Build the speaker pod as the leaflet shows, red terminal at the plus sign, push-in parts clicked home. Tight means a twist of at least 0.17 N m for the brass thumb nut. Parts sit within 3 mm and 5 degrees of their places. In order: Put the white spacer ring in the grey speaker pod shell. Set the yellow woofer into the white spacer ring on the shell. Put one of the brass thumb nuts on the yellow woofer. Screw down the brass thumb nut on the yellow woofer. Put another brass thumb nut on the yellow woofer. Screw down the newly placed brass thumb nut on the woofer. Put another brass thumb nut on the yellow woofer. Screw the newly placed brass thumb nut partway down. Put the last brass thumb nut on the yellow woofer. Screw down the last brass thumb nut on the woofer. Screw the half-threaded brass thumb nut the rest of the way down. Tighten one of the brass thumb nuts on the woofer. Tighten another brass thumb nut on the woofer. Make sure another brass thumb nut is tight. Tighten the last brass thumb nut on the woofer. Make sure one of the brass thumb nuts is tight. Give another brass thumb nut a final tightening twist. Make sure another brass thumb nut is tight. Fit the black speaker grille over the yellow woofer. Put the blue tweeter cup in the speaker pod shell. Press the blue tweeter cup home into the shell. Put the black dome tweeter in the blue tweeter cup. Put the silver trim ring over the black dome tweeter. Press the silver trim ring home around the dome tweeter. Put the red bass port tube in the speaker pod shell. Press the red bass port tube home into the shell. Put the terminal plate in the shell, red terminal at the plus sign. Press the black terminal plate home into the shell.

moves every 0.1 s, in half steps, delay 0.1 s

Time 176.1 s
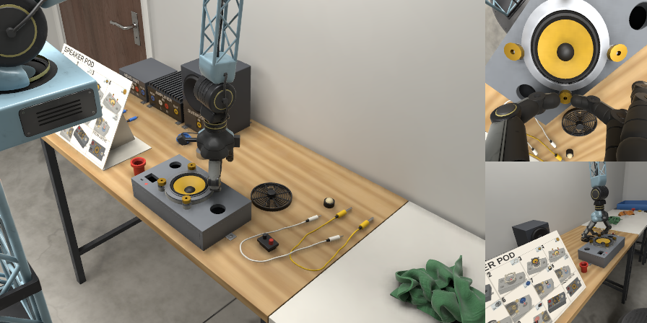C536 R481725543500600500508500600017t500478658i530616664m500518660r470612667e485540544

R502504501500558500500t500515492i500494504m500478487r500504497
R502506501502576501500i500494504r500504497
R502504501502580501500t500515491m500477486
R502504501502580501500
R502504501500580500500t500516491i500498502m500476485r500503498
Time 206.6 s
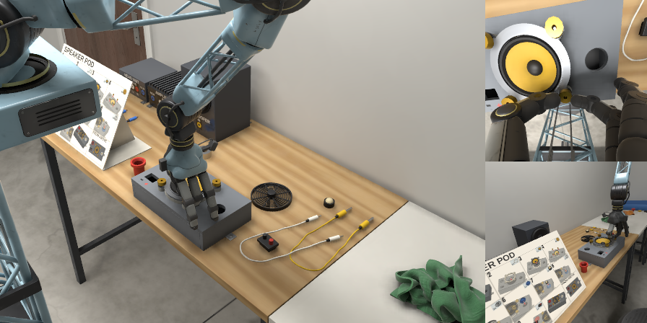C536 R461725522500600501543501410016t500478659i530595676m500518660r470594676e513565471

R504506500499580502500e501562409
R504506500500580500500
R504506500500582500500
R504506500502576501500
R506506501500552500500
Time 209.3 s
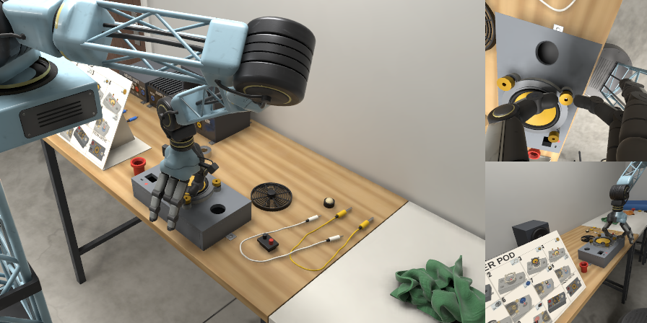C536 R461726522501600501444501417026t500474658i530609669m500524660r470608669e510589441

R500466500i500513490r500512491
R498462499i500509493r500506495
R497470501i500505496
R500484500i500503498r500504496
hold
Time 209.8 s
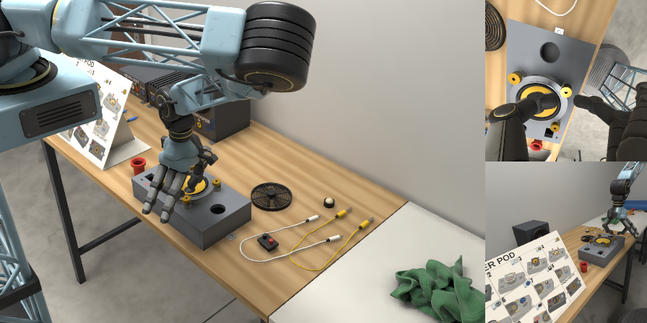C536 R461718522501600501444502417023t500476658i530623658m500522660r470623658e510582441

R500500500
hold
R499498502500498500500
R499488506500486500500
R501478512500468500500
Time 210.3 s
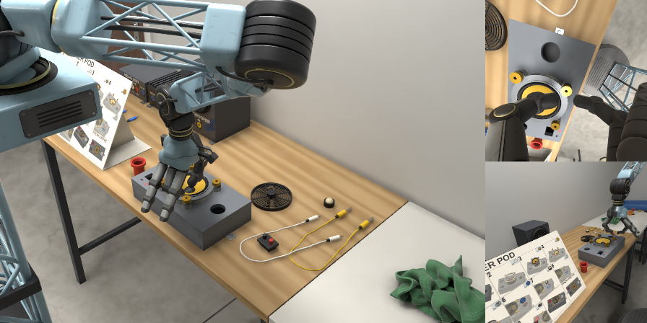C536 R461717523501600501447502415023t500475658i530625657m500522660r470625657e510580442

R502474523501442498500e511436559
R500478531498420499500e513426587
R499482538498408499500e510422606
R499488538498404499500e504422614
R499492538499404497500e497430613
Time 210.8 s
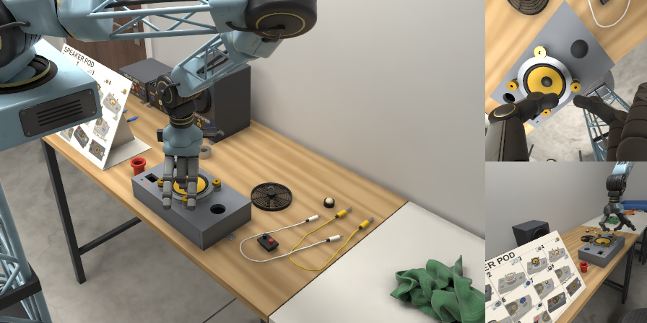C536 R461712530501600501510501401023t500475658i530625657m500522660r470625657e512563463

R500496536499406497500e492436610
R502496537498406499500e485438611
R502496537498406499500e479438610
R500500536498404499500e473444612
R498502535498404499500e469448612
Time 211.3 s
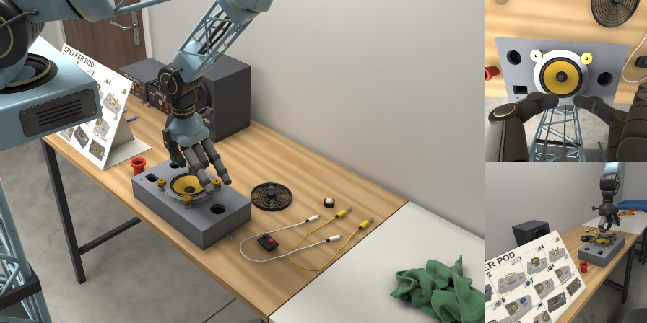C536 R462712539501600501580500440023t500475658i530625657m500522660r470625657e508548491

R500502536500404500500
R502504537500406500500
R500506536498406499500e450460614
R498506535498406499500
R500508536498406499500
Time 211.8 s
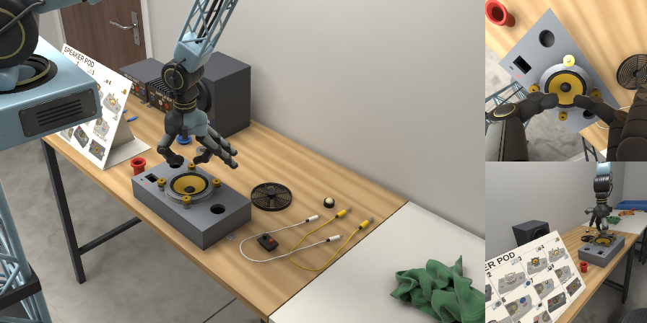C536 R462713548500600500598500518023t500475658i530625657m500522660r470625657e497537519

R500508536500406500500
R500512536501404498500
R500514536501404498500e433492598
R501520534499406497500e435502595
R501524534498410499500e439510586
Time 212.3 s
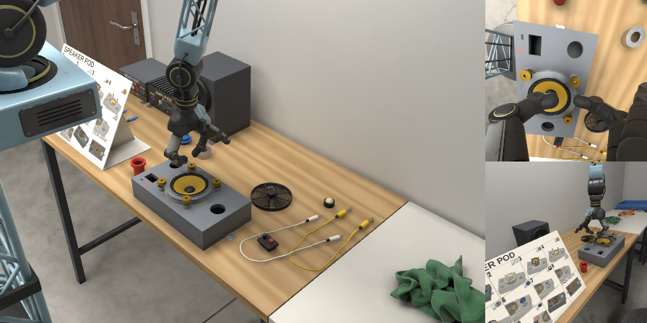C536 R462716557500600501553499585023t500475658i530625657m500522660r470625657e481533544

R500530527498428499500e460522563
R502530519500452500500e479526541
R501520507500478500500
R500508500500492500500
hold
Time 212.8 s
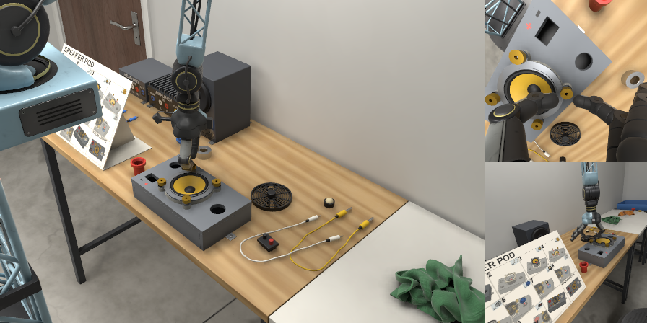C536 R462722562500600500517500599023t500475658i530625657m500522660r470625657e475537555

hold
hold
R501506503500498500500
R502512505500496500500
R503516504
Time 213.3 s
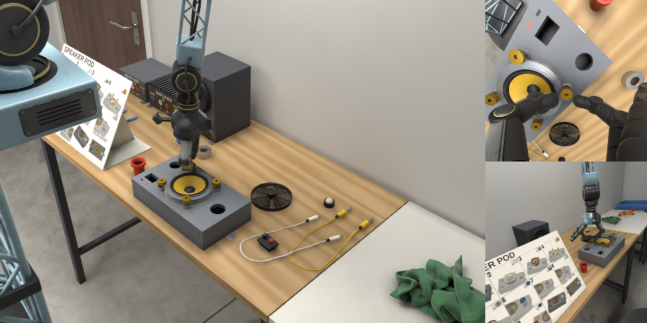C536 R462723562500600500515500599023t500475658i530625657m500522660r470625657e475539555

R502514501t500502500m500498500
R501510498t500505500m500495500
Rm500495500
R500502500t500504500m500495500
Rt500499500m500499500
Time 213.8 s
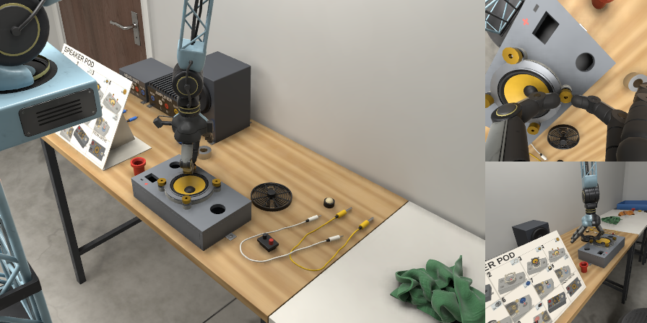C536 R463725562500600500515500599017t500478658i530625657m500519661r470625657e476541555

Rt500509495i500498502m500484491r500497503
Rt500518488i500495505m500470479r500493506
Rt500526482i500491508m500461468r500493506
Ri500491507r500492506
Rt500527482i500492506m500460468r500492506
R500502500500510500500i500492506r500492506
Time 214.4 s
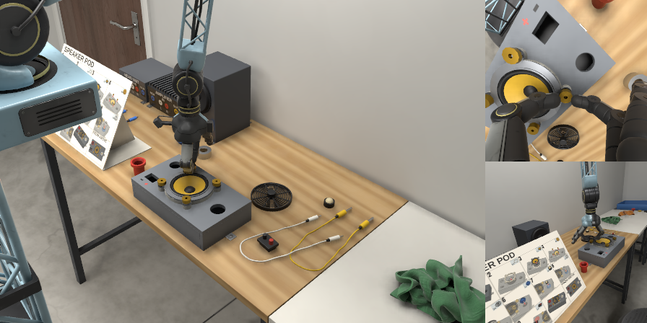C536 R463725562500600499515501599016t500479658i530615665m500518661r470616664e475541556

R500504500500526500500i500492505r500492505
R499506502503540499500i500492505r500492505
R501506503503544499500r500492505
R501506503502536501500t500527481i500494503r500492505
R501506503500522500500i500494503r500492504
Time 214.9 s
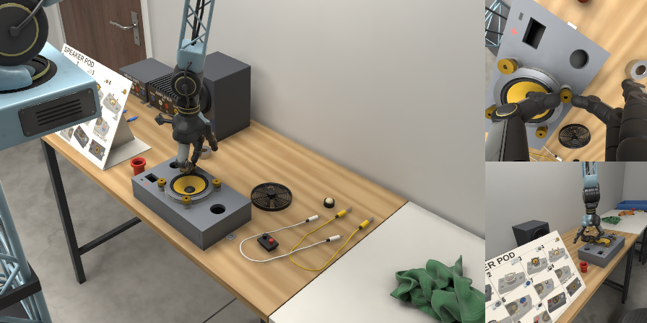C536 R463725562500600500539500592016t500479659i530605671m500518661r470604672e479541552

hold
Ri500495503r500496502
Ri500495502r500496501
R499506502500508500500
R501506503500536500500e530514470
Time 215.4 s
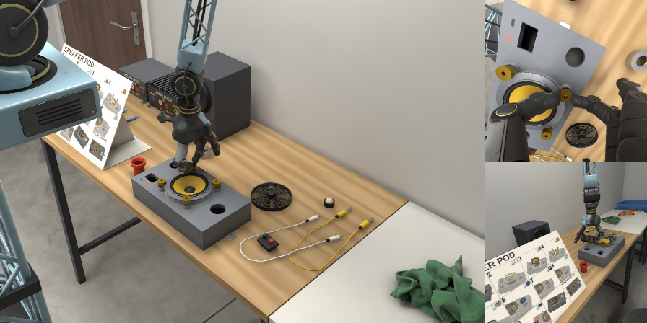C536 R463725562500600500544500590016t500479659i530597676m500518661r470595676e480541551

R501506503500560500500i500499500
R501506503503552499500
R501504503503526499500
hold
hold
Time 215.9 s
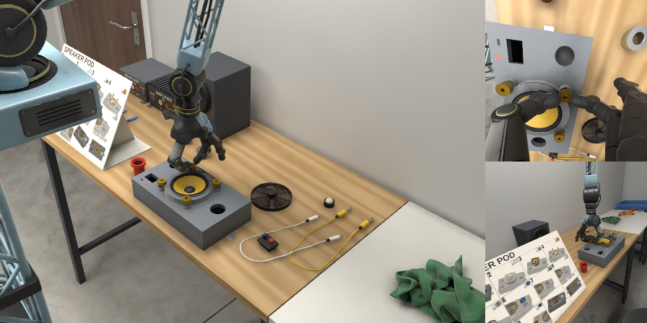C536 R463725562501600500567499574016t500478659i530595676m500518661r470594676e486544544

Rt500521486m500468477
Rt500508496m500487494
R500502504500504500500t500499500m500499500
Rm500501500
Rt500499500
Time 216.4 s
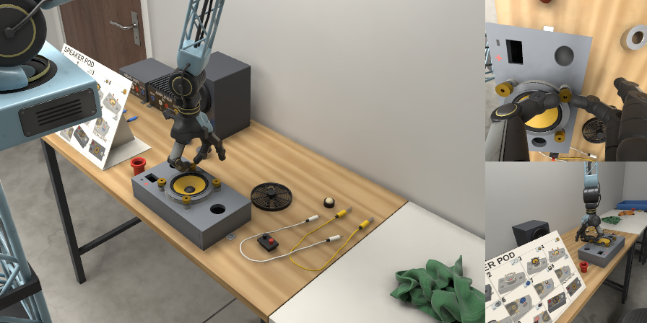C536 R463725562500600500568499573016t500477659i530595676m500517661r470594676e486543545

Rt500499500m500502500
Rt500497500i500504498m500504500r500504498
R500502500t500495500m500505500
hold
R501494498t500498500i500507496m500502500r500508496
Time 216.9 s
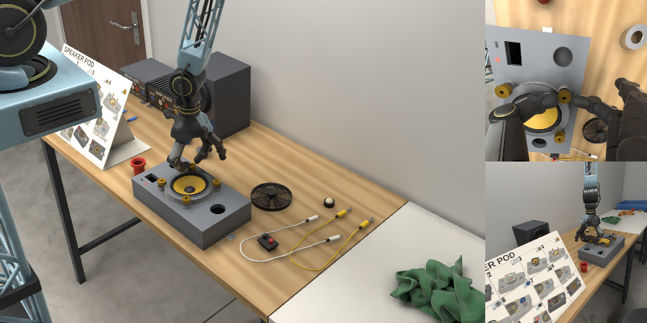C536 R463726562500600500569499573024t500474659i530598674m500522661r470597674e486544544

R501478498t500501500i500516491r500517491
R507464490t500502499i500519489r500516491
R521454475500498500500t500503499i500514491r500517489
R543458454500494500500i500511491m500499499r500512491
R559470436499492502500i500508494r500509493
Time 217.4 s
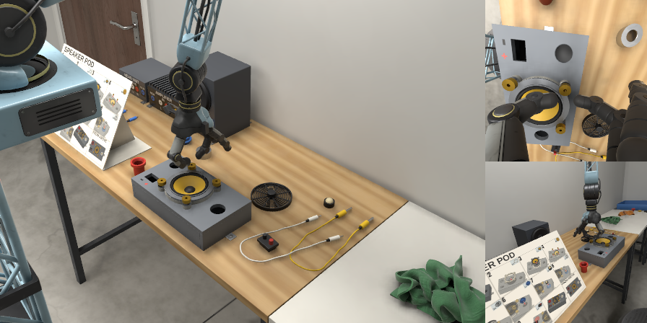C536 R465718559501600501568499573025t500475658i530617663m500523661r470618663e484534541

R568490427499490502500i500506495r500505496
R568510427500492500500
R554526442498494499500i500501499
R534532463498496499500
R513524488
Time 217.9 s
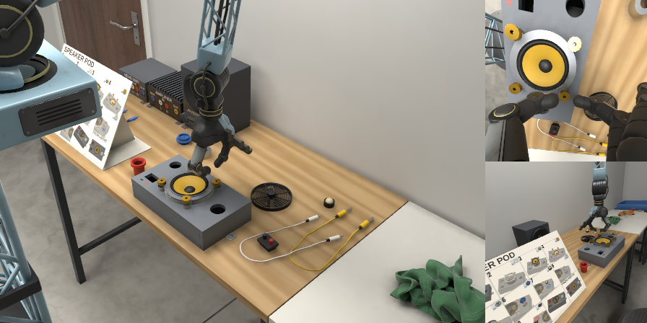C536 R481719543500600500563500578023t500475658i530624657m500522660r470624658e491535530

R502514496r500501499
hold
hold
hold
R499506502
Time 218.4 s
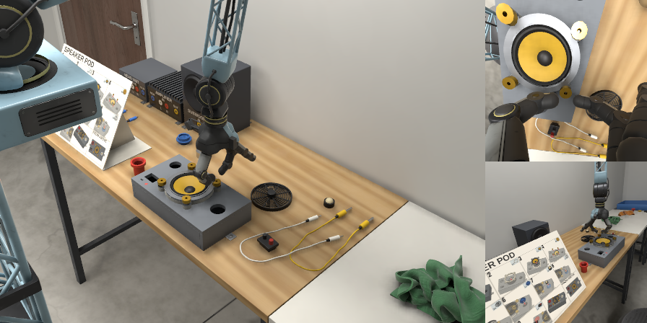C536 R481721542500600500562500578023t500476658i530624657m500522660r470623658e492537530

R499514502
R500518500
R500516500t500502500m500499500
R500510500t500505500m500495500
R499506502
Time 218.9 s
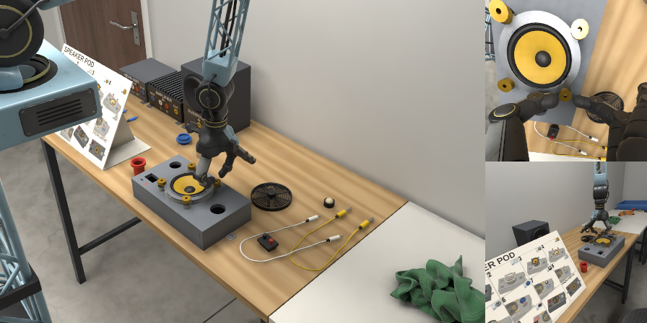C536 R481725542500600500562500578022t500476658i530624657m500521660r470623658e494541530

Rt500504500m500495500
Rt500499500m500495500
Rt500504497i500499501m500493496r500501499
Rt500514491i500494505m500478486r500498502
Rt500524484i500493506m500466473r500494505
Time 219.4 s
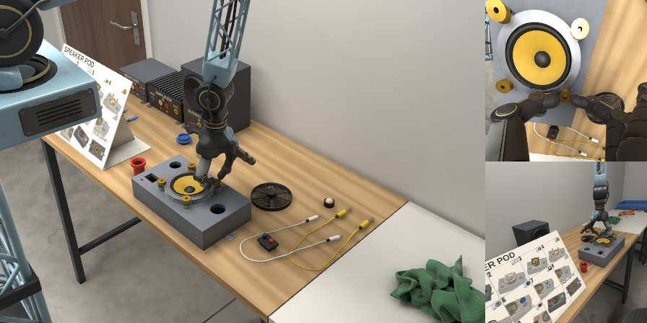C536 R481725542500600500562500578016t500477658i530624657m500517660r470623659e494541530

Rt500527482i500492506m500462469r500491507
Rt500528481i500492506m500461468r500491507
R500502500500510500500i500492506r500494505e511504483
R500504500502526501500i500492505r500497502e517510470
R500506500502540501500i500492505
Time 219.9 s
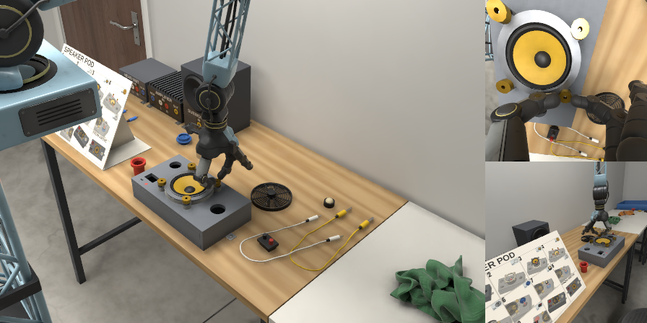C536 R481725542500600499565500576016t500478658i530612667m500518660r470610669e495541528

R502506501500546500500i500492505r500498501e523514462
R502506501500538500500i500492505r500497502
R502506501500524500500i500492505r500497502
Ri500493504r500497502
hold
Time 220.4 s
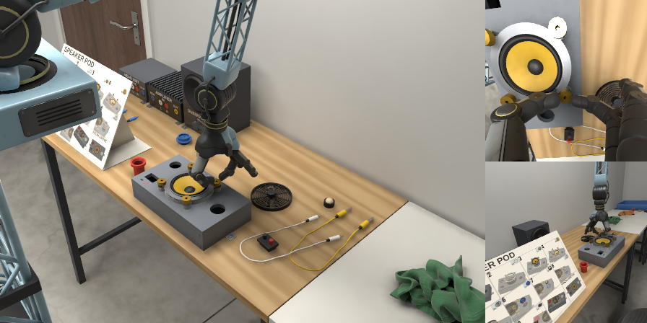C536 R481725542500600500582500557016t500478658i530600674m500518660r470606671e497542523

hold
R502506501503536499500
R502506501503564499500
R502504501502558501500
hold
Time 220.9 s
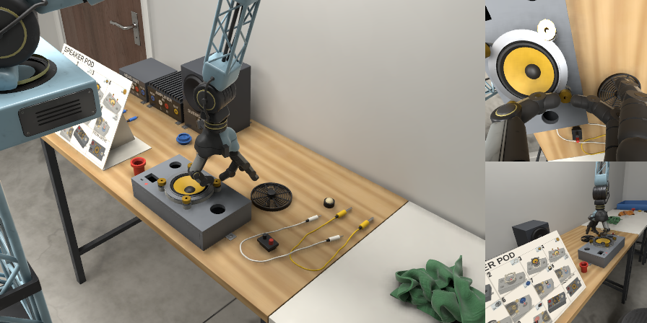C536 R481725542500600501594500535016t500478658i530597676m500518660r470605672e502545515

hold
hold
R501506503500538500500
R501504503500566500500
R502504501500558500500
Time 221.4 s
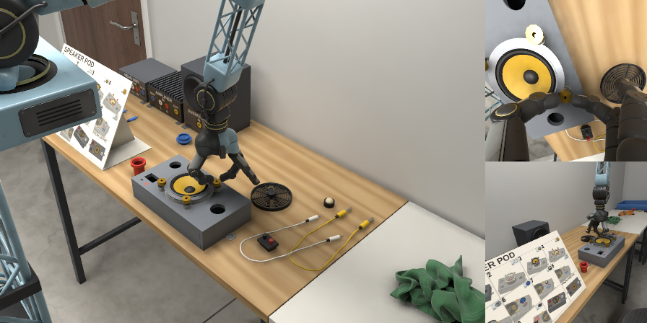C536 R481725542500600501598500518016t500478659i530597676m500518660r470605672e504546510

R503504499500528500500
R501504498
hold
hold
Rt500515491m500477486
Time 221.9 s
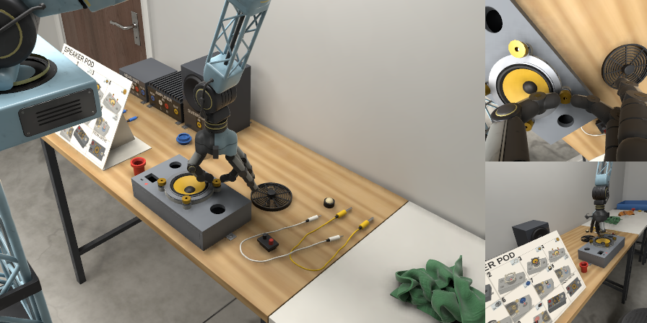C536 R481725542500600501600500500016t500478659i530597676m500518660r470605672e505547508

Rt500501500m500499500
R503502499t500499500m500500501
Rt500499500m500501500
Rt500499500m500502500
Rt500498500
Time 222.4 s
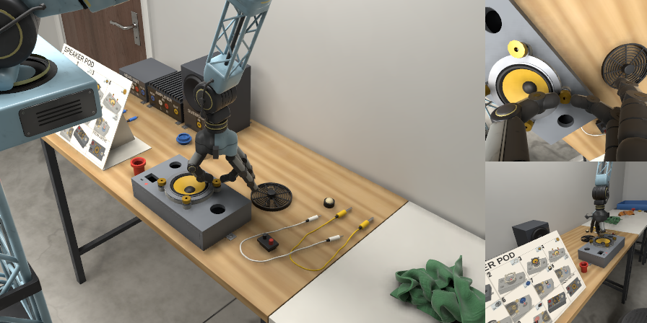C536 R481725542500600501600500500017t500477659i530597676m500518661r470605672e505548507

R500500500t500495500i500502499m500505500r500501499
Rt500496499i500514492m500504500r500510493
Rt500499499i500520487r500511492
R498492499t500501499i500520487r500512491
R498478499500498500500t500502499i500514489r500512491
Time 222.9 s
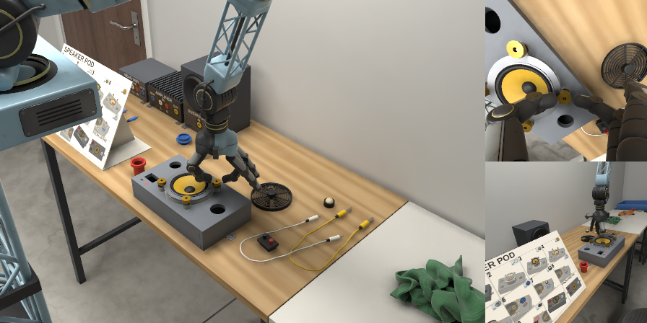C536 R481725542500600501600500499025t500474658i530615665m500522661r470615665e505547507

R488464501500480500500i500509493r500509492
R473458500501452498500i500504496r500506495
R459462502499426497500t500501500r500503497e462450553
R453472501498412499500i500504496e460460563
R452482503498408499500i500505496e461470570
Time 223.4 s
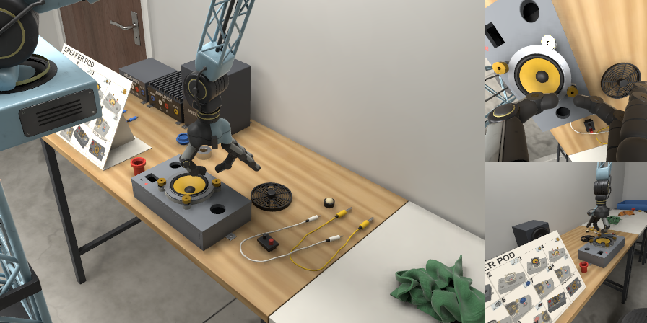C536 R475716542501600501590499543024t500475658i530620661m500523661r470624657e498536516

R451488500500408500500
R451492500500410500500
R452494498498410499500i500501499
R453496501498410499500e461490565
R450498502498410499500e460496563
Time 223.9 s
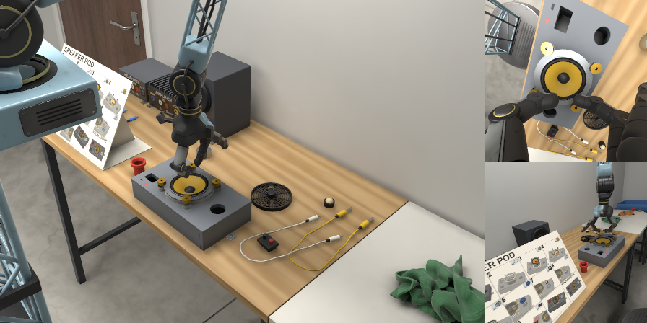C536 R463714543500600501532499595024t500475658i530625657m500523661r470624657e489532531

R453502499500410500500
R453502501500408500500
R453506501500410500500
R450508502498410499500
R451514500498410499500e451518572
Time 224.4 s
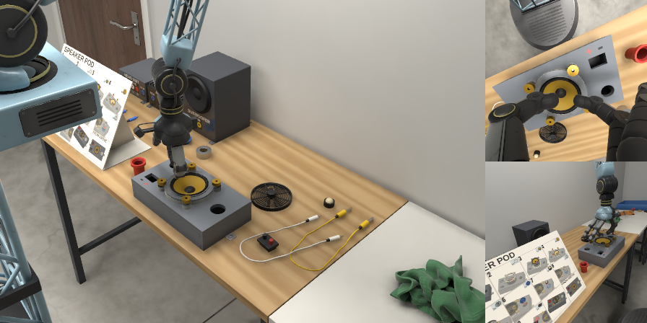C536 R451715543500600500455500589024t500475658i530625657m500523661r470624657e478533547

R453520501500410500500e450524573
R460526500500424500500e459534564
R471530499500446500500e470536552
R484526501500470500500
R494514499500488500500
